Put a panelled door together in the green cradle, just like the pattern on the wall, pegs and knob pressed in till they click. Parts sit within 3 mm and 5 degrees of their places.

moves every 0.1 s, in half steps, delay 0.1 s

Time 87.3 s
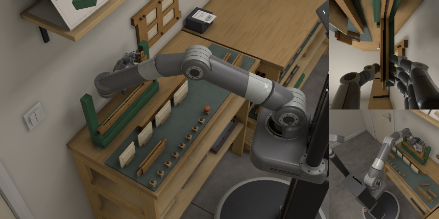C549 R456821605544534583412496547024t500475676i530522678m500522677r470523678e513756529

hold
Ri500501500m500501501
hold
R496498496
R493494487
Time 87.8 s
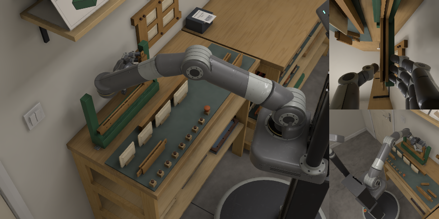C549 R455821604544534583412496547029t500473676i530525678m500525678r470525678e513756529

R486482473
R483472457
R489466437
R500468424500502502500
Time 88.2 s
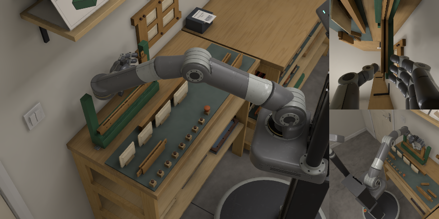C549 R453815595543534584412496547029t500473676i530525678m500525678r470525678e513754523

R515476413498502502500
R525486408494502504500
R529494410487502507500e530452480
R526498420481504511500e532454497
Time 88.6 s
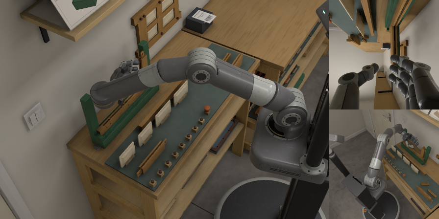C549 R457812575542539582412495548029t500473676i530525678m500525678r470525678e518745516

R523500432475506514500
R521500439471506518500
R520502445468504520500
R518504449466504519500
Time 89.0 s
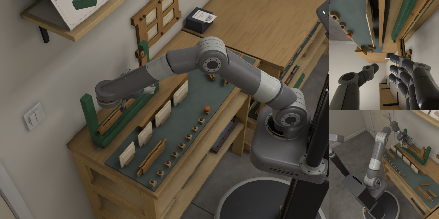C549 R462813561538560570414495551029t500473676i530525678m500525678r470525678e527734518

R516506449466504519500
R516508447464504521500
R518510447464504521500
R518510451466502519500
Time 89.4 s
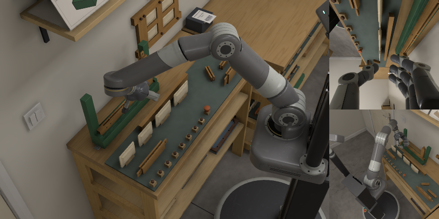C549 R466815549529580552416495554029t500473676i530525678m500525678r470525678e538725524

R516516451466500521500
R516520451466500521500
R518522453466500521500
R516526455466500523500
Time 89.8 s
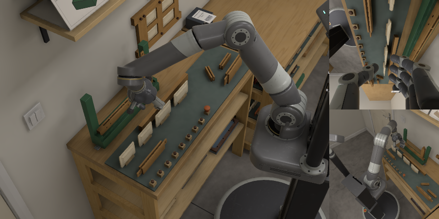C549 R469820538516594531417496555029t500473676i530525678m500525678r470525678e549718528

R515530457466500523500
R515534459466500523500e553478520
R513538465468500524500e548482522
R512542469468500526500
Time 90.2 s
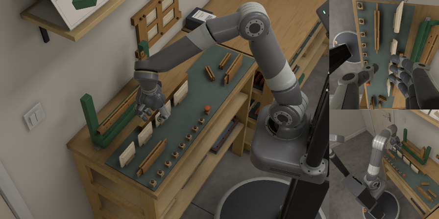C549 R472827528499600508417495556029t500473676i530525678m500525678r470525678e560713532

R510548473468500526500
R510552477468500526500
R507554485468500526500
R507556491470502526500
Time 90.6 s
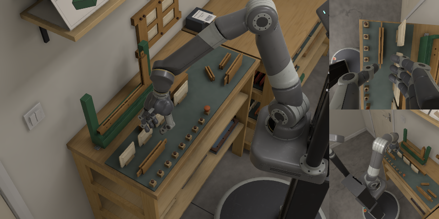C549 R473838522481597485418493557029t500473676i530525678m500525678r470525678e566712537

R506556494472502524500
R504554498476502520500
R502548500483502515500
R502540500489500509500
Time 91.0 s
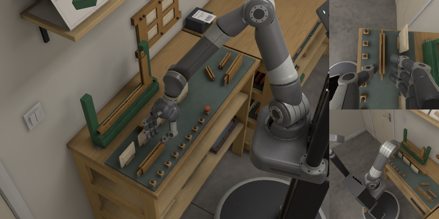C549 R474849520468590469420492560029t500473676i530525678m500525678r470525678e566718552

R502528500
R502518500
hold
R500502500
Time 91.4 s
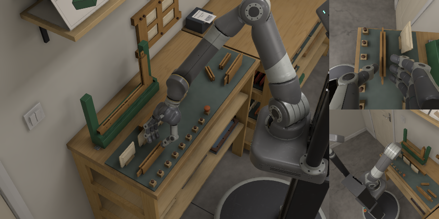C549 R474853520466588467420491560029t500473676i530525678m500525678r470525678e564721557

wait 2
R500508500
R500518500
R500532500
R502544500
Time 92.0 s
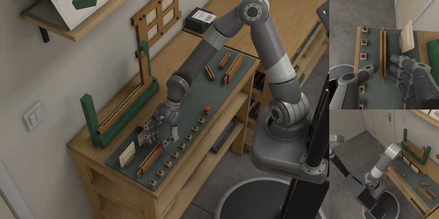C549 R474856520466588467420491560029t500473676i530525678m500525678r470525678e562723558

R502544502
R500536500
R500524500
R500512500
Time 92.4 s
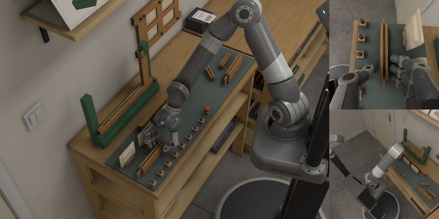C549 R474865520466588467420492560029t500473676i530525678m500525678r470525678e557727561

R502506500
hold
Rr500501501
Rt500505500i500495500m500494500r500497501
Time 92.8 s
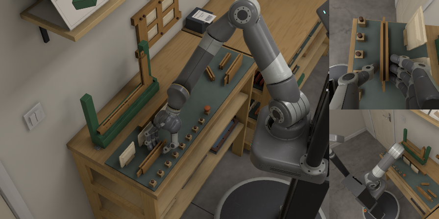C549 R474866520466588468420491559029t500473676i530525678m500525678r470524677e556727561

hold
Rt500505500m500494500r500496501
Rt500505500i500495500m500494500r500495500
Rt500505500i500495500m500494500r500495500
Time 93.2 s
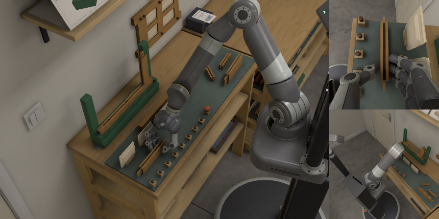C549 R474865521466588468420490559019t500478676i530520678m500520678r470523678e556727561

Rt500500499i500495500m500499499r500495500
Rt500500499i500501500r500494500
Rm500500499
Rt500501500r500494500
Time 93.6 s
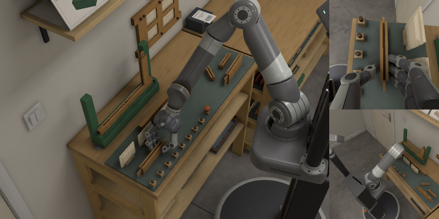C549 R474865521465588468420490559018t500477676i530518678m500519678r470522679e557727561

Rr500493500
Rr500493499
Rr500492499
hold
R504508496496502498500
Rr500492499
hold
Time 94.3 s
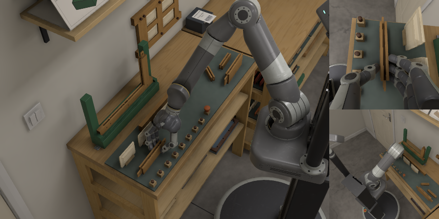C549 R474865521465588469420489559018t500477676i530519678m500519678r470520680e557727560

Rr500492499
Rr500491499
hold
hold
Rr500490498
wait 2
Rr500490498
Rt500509497i500495499m500495499r500491497
Rt500517493i500491497m500491497r500486495
Rt500524490i500488496m500487496r500482493
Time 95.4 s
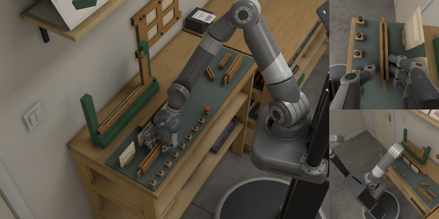C549 R474865521465588469420489559016t500479676i530518678m500518678r470519680e557726560

Rt500522490m500488495
R504506496i500489496
R504498496
R502484498500500494500
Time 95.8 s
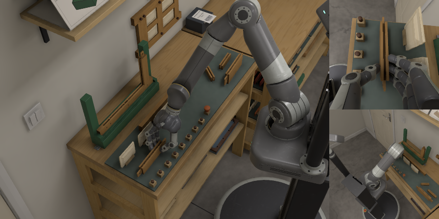C549 R474865521466588468420490560014t500480675i530518678m500517678r470517679e557726560

R498462504507500491500t500519492i500490496m500489496r500486495
R494442506513500485500t500516494i500491497m500491497r500488496
R491428511520498481500t500518492i500490496m500490496r500487495
R487420517524498478500t500521491i500489496m500489496r500486495
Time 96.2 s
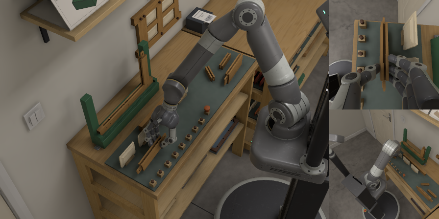C549 R473854522475594477419493558014t500480676i530518678m500517678r470517679e559718545

R484416521528498476500t500522490r500485494
R482416527530498474500m500488496e494486445
R480418530530500474500
R477420536530500474500r500485495
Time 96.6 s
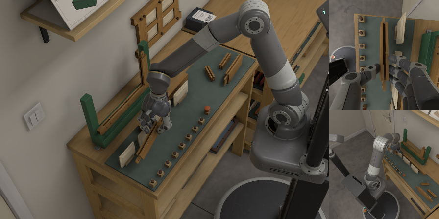C549 R470836528492600497417495556014t500480676i530518678m500517678r470517679e559714532

R475422536530500474500
R475424538530502476500
R473428540530500476500
R470430544532500476500
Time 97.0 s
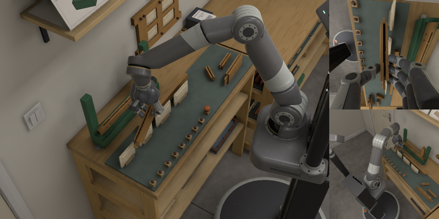C549 R465819537510598519417498556014t500480676i530518678m500517678r470517679e551717528

R468434546534500477500
R466438547534500479500
R464442551534500479500
R461450557534500479500
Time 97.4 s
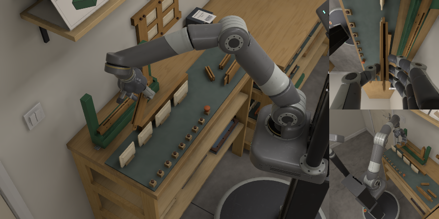C549 R458805548524588541417497555014t500480676i530518678m500517678r470517679e538725523

R457460559534498481500
R453472561534496481500
R449486560536496481500
R447508556536496481500
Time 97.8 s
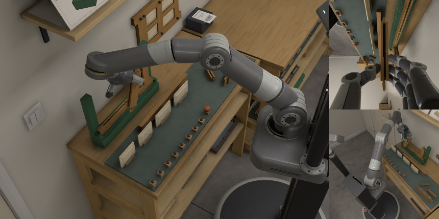C549 R448798561535571561415496553014t500480676i530518678m500517678r470517679e523739517

R450528552534496481500
R454540545531494482500
R461546535527494484500
R470544524519496489500
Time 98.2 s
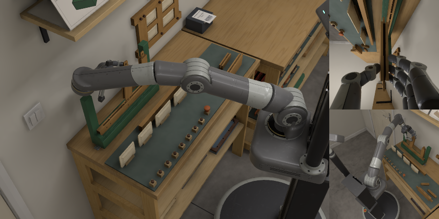C549 R438805571541552575413496550014t500480676i530518678m500517678r470517679e509762513

R479536516513498493500
R487524511
R494516506
R498508504502498500500
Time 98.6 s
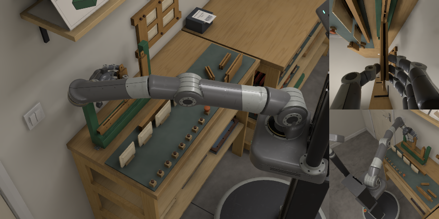C549 R435812574542546578413496549014t500480676i530518678m500517678r470517679e505773513

hold
Ri500488495
hold
hold
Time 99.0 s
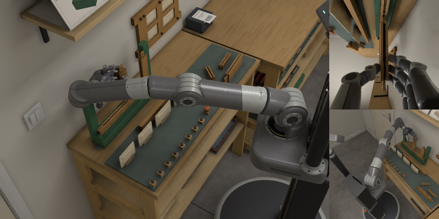C549 R435812574541546579413495548014t500480676i530517678m500517678r470517679e505773513

R500500498
R498502498498496502500
R498506498
R500508500
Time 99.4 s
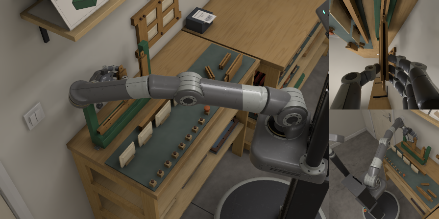C549 R435813573539547579412495547014t500480676i530517678m500517678r470517679e506771513

R500510500
R500510500
R500508500
R500510500
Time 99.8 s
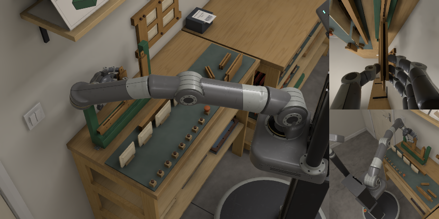C549 R435815574539547579412495547014t500480676i530517678m500517678r470517679e505771513

R500512500
R500512498
R500510498
R500510500
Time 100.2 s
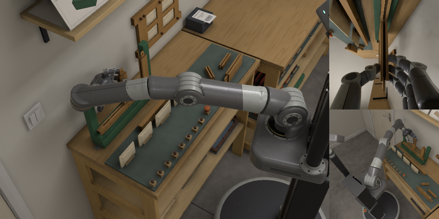C549 R435817573539547579412495547014t500480676i530517678m500517678r470517679e505772513

R500510500
R500510500
R500510500
R500508500
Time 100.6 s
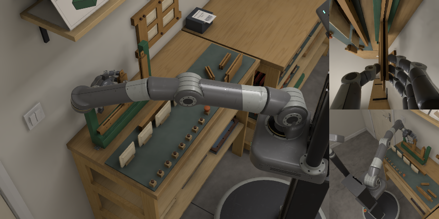C549 R435820573539547579412495547014t500480676i530517678m500517678r470517679e505773513

R500506500
hold
hold
R500500500
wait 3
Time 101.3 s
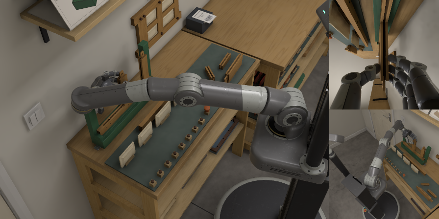C549 R435820573540546579412495547015t500479676i530518678m500517678r470517679e505773513

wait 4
R500500500500500500500t500515494i500492497m500491497r500490497
Rt500505498i500498499m500497499r500497499
Rt500499500i500501500m500501500r500501500
Rt500498500i500502500m500502500r500502500
Rt500497500i500503500m500503500r500503500
Rt500496500i500504500m500505500r500505500
Rt500494500i500505500m500505500r500508499
Rt500497500m500504500r500506499
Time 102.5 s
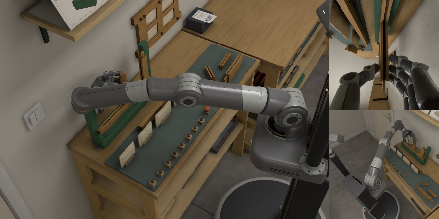C549 R435820573539547579412495547025t500474676i530522678m500523678r470523679e505773513

Rr500503499
hold
R500498500
R500494500
R500486500
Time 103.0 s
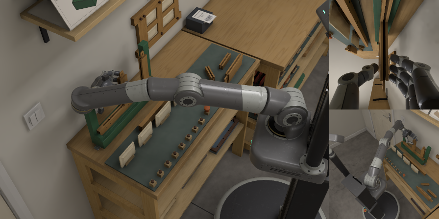C549 R435820573539547579412495547028t500473676i530525678m500525678r470525678e505773513

R500466502
R500444502
R502424500
R506412498
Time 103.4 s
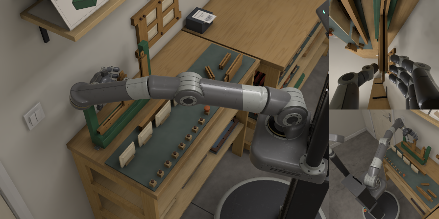C549 R435811574539547579412495547028t500473676i530525678m500525678r470525678e506770512

R522414502498500500500
R538426507
R553446512498500502500
R563464513
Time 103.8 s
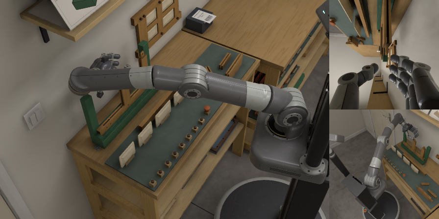C549 R440793574539548579412495546029t500473676i530525678m500525678r470525678e513753511

R575476516498500502500e567400515
R586482523e576404524
R594484529496500502500
R598486532
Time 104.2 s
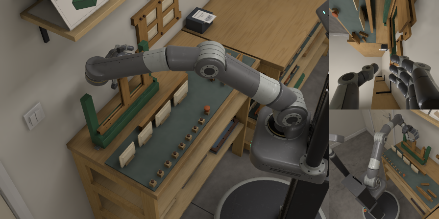C549 R455789578538549579411495546029t500473676i530525678m500525678r470525678e525736514

R600490534496500502500
R597494538494502502500
R597496540494502502500
R597498540496500502500
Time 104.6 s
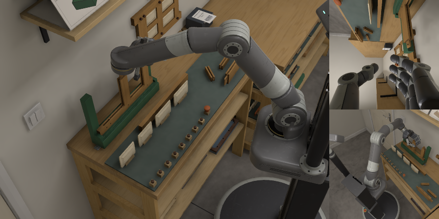C549 R476787586537551578411495545029t500473676i530525678m500525678r470525678e544720518

R597500540496500502500
R597504540496500502500
R595510542496500502500
R595514542496502502500
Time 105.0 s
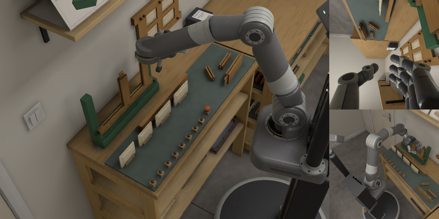C549 R500787596535554576411495545029t500473676i530525678m500525678r470525678e565709520

R595518542496500502500
R593524541496500502500
R591528539496500504500
R587534539
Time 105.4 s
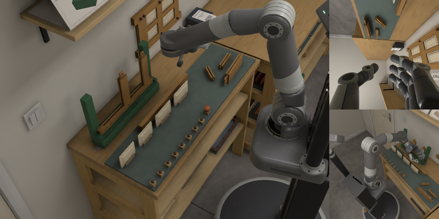C549 R521792606534557575411495545029t500473676i530525678m500525678r470525678e579706520

R585544539496500502500
R581552538496500502500
R575560536496500502500
R570566532
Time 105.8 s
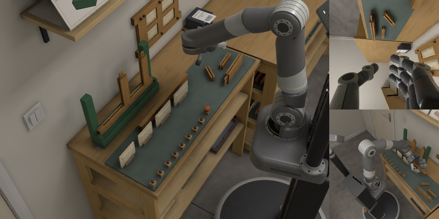C549 R539803615533559573411494545029t500473676i530525678m500525678r470525678e584705521

R562576527498498502500
R552584522496498504500
R543590519
R533594517496500502500
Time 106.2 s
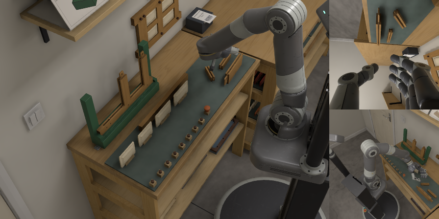C549 R552820621532562572411494545029t500473676i530525678m500525678r470525678e578706526

R523596510496498502500
R515590507498498504500
R510578503
R504560500498498502500
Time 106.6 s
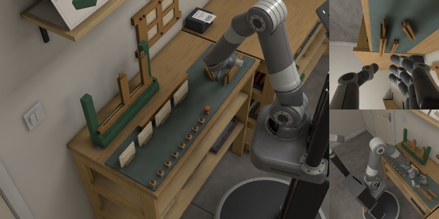C549 R557840623531563571411494545029t500473676i530525678m500525678r470525678e564712535

R502542500
R502526500
R500512500
hold
